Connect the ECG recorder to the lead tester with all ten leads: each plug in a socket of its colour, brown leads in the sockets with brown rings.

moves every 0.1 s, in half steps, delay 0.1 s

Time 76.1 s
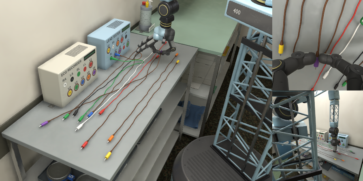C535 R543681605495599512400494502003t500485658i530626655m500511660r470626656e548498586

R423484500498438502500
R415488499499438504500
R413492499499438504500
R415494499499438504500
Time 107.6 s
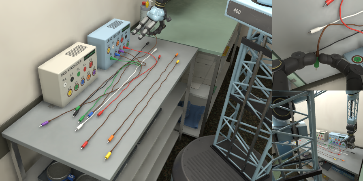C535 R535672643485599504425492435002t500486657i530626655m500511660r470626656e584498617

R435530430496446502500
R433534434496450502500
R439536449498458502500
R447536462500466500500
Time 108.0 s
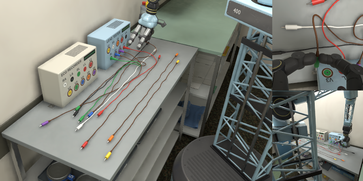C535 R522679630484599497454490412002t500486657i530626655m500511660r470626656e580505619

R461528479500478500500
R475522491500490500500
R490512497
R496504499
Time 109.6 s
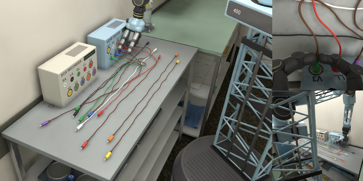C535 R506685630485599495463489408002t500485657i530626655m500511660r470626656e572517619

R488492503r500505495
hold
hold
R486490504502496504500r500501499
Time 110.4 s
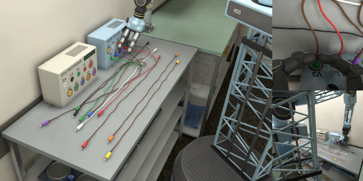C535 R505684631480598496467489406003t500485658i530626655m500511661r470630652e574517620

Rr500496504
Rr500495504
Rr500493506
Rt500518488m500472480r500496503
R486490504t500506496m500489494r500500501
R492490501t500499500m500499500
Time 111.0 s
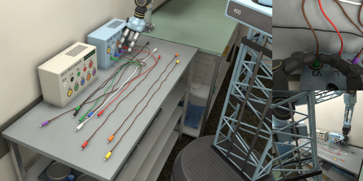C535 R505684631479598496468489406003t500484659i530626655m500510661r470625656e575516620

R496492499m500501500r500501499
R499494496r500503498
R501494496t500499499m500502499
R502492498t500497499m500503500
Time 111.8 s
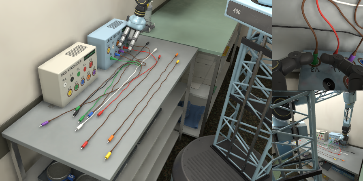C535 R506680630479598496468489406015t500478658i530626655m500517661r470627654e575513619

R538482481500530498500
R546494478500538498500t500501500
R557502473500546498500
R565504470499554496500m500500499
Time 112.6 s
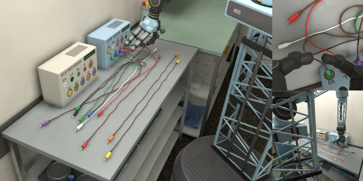C535 R529678620483598508418490444016t500479658i530625656m500518660r470623658e561498600

R590504460499558494500
R591504456499558494500
R591502458498556496500
R592500460498556496500
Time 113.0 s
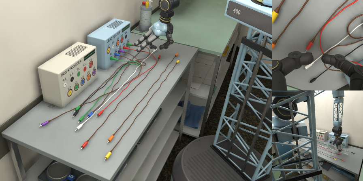C535 R545679613489599513403492477016t500479658i530625656m500518660r470623658e557496596

R586500463498554496500
R574500464498550496500
R559502472498542496500e514502516
R546502480498534498500e514504516
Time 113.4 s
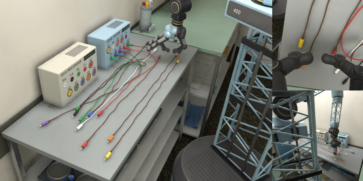C535 R564679604496599514402493519016t500479658i530625656m500518660r470623658e560496598

R530504486498524498500e508506513
R519506490498516498500e503506510
hold
R504502498500502500500
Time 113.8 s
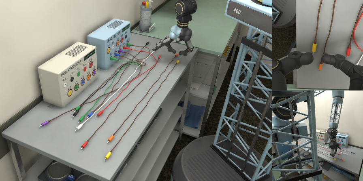C535 R570680602499599513406494534016t500479658i530625656m500518660r470623658e561497600

R500500500
hold
R500504500
R500518500
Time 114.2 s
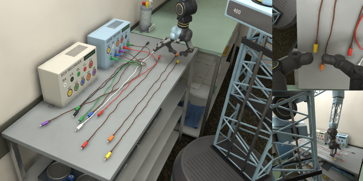C535 R570680601499599513406494535016t500479658i530625656m500518660r470623658e561498601

R500536500500498500500
R500550502
R502556500500498500500
R502548500500498500500
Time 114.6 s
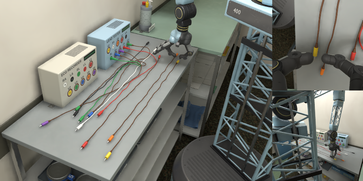C535 R570688602499599513406495534016t500479658i530625656m500518660r470623658e559507604

R500538500
R500526500
R500518500
hold
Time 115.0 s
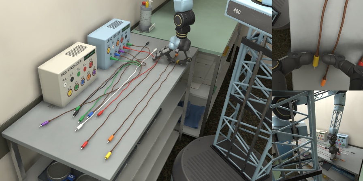C535 R570695602499599513406495533015t500480657i530625656m500518660r470623658e557514606

hold
R498506500t500500502m500499501r500501499
R498508500t500503502m500496501
hold
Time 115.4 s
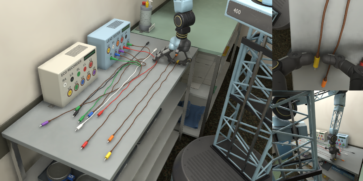C535 R570695602499599513406495533014t500480656i530625656m500518659r470623659e557514606

Rt500503502m500496501
Rt500502502m500496501
Rt500498501m500500501
R500508500t500505497i500496504m500488493r500500499
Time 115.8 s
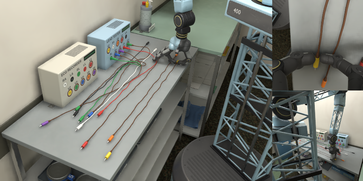C535 R570695602499599513406495533007t500483656i530625656m500514660r470622659e557514606

Rt500514492i500493506m500476483r500497503
R500502500t500520488i500493506m500468476r500493505
R498496500i500492506m500470478r500491507
R500490500t500521488i500492506m500469477
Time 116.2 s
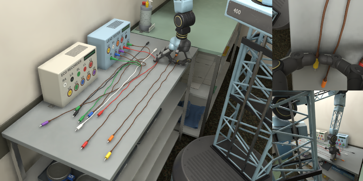C535 R570696602499599513406494533003t500484656i530618662m500511658r470617663e557514606

R502482500i500492506m500468476r500492506
R502478500t500520488i500492505m500469477r500492505
R500478500t500517490i500492505m500472481r500492505
R500486500t500514492i500492505m500476485r500492505
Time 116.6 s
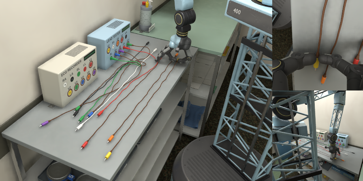C535 R570692602499599513406494533003t500485656i530609669m500511659r470609669e558511605

Rt500511494i500492505m500481489r500492505
Rt500510495i500492505m500483491r500492504
Ri500492504m500483490r500496502
hold
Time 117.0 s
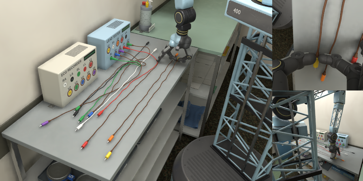C535 R570691602499599513406494533003t500484657i530599675m500511660r470599675e558509604

Rt500513492i500498501m500479487r500498501
Rt500516491i500498500m500476484
Rt500517490m500474483
Rm500474482
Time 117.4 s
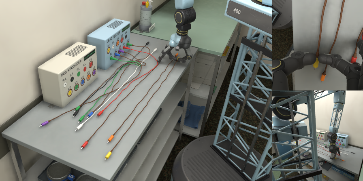C535 R570691602499599513406494533003t500485657i530596676m500511660r470599675e558509604

hold
Ri500515492r500515491
Ri500522487r500521486
Ri500521486r500521486
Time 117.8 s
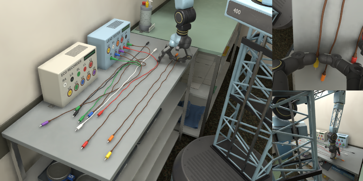C535 R570691602499599513406494533003t500485658i530603672m500511660r470605671e558509604

Ri500517488r500517486
Ri500511491r500510492
Ri500507494r500505496
Ri500502498
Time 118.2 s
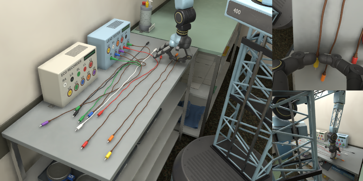C535 R570691602499599513406495533003t500485658i530624658m500511660r470625656e558509604

Ri500504496r500499501
hold
hold
R494482497500492500500
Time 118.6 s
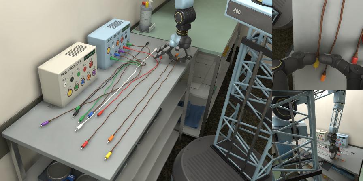C535 R570691602499599513406495533003t500485658i530623659m500511660r470625657e558509604

R483464492500482500500
R468454486500472500500
R453458482500462500500
R434464476500452500500e475460445
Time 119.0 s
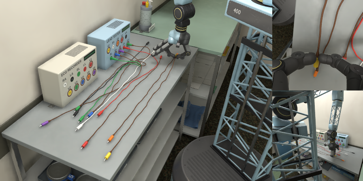C535 R566684600497599513402494519003t500485658i530623659m500511660r470625657e557503600

R418468472500444500500
R399470466500442502500
R389474464500442502500
R382478463500444502500
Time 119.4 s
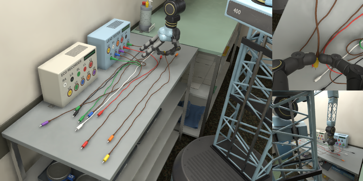C535 R545677593491599510403494475003t500485658i530623659m500511660r470625657e549494583

R380482463500446500500
R380482459500446500500
R380480459498446502500
R386478458498444502500
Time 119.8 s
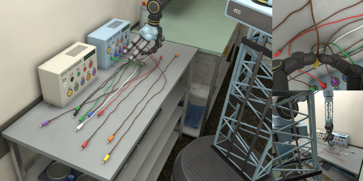C535 R523674586489599507417494444003t500485658i530623659m500511660r470625657e544492574

R392478461498444502500
R404480462498444502500
R417482468498450502500
R437488478500458502500
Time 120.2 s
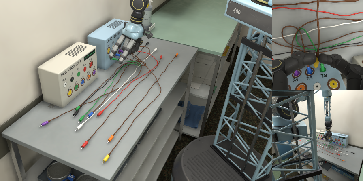C535 R502670578487599501445493416003t500485658i530623659m500511660r470625657e543491570

R450496484500466502500
R463504491498476502500
R473508497498486500500
R486508504
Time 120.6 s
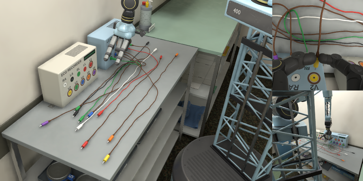C535 R492669575486599498465493407003t500485658i530623659m500511660r470625657e543493573

R496504499500498502500
hold
hold
hold
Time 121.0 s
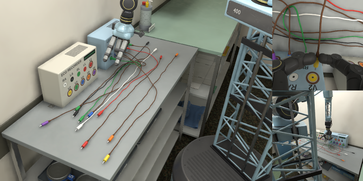C535 R491670575486599498467493406003t500485658i530623659m500511660r470625657e542494574

hold
R485498508497502494500
R472498516497504492500e498518514
R466500520e495518511
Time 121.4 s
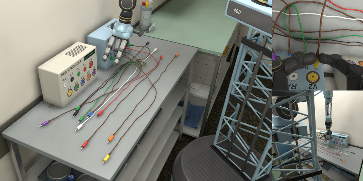C535 R489670576488599497466493406003t500485658i530623659m500511660r470625657e543495575

R473500511499500496500
R479498509500500498500
R483498508
R483500508501500504500
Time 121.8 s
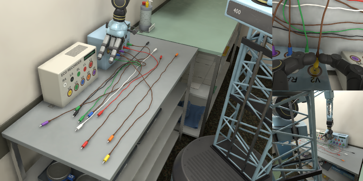C535 R484670579490599496465493407003t500485658i530623659m500511660r470625657e542498577

R483498506
R489496505502500504500
R492498503
hold
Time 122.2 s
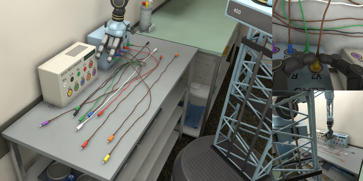C535 R482669579488599497465493407003t500485658i530623659m500511660r470625657e542498577

hold
R489496505501500504500
R483494508501498506500
R479494509503498506500
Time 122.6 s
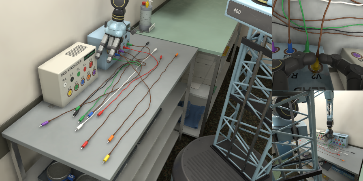C535 R482669580487599497465493407003t500485658i530623659m500511660r470624657e542498576

R479494509503498506500r500502498
Rr500503496
R481494508r500506493
Rr500507493
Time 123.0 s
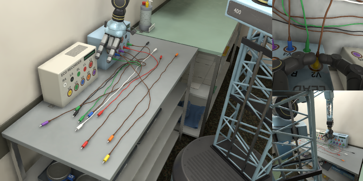C535 R481669580485599498467493406003t500485658i530623659m500511660r470624658e541498576

hold
Rt500513492i500503497m500479487r500505495
R487494506t500504497i500501499m500492496r500499501
R494494503t500499500i500501500m500499500
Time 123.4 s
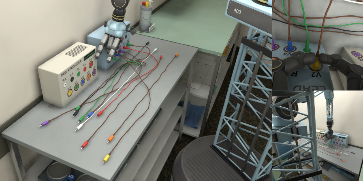C535 R481669580485599498467493406003t500485658i530623659m500511660r470628654e541498576

R498494500m500501500
R502496500i500501499r500498501
R504496499t500499500i500500501m500501500r500498501
R504494499t500497499i500501500m500503500r500499501
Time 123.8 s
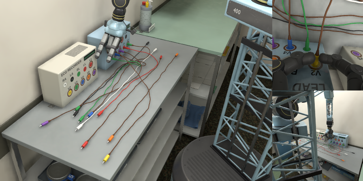C535 R481669580484599499468494406006t500483659i530623658m500512660r470624657e542497575

R506488497t500494499m500506500
R512480497t500496500i500501499r500504497
R524474499500508500500t500498500i500502498m500504500
R537470505500516500500
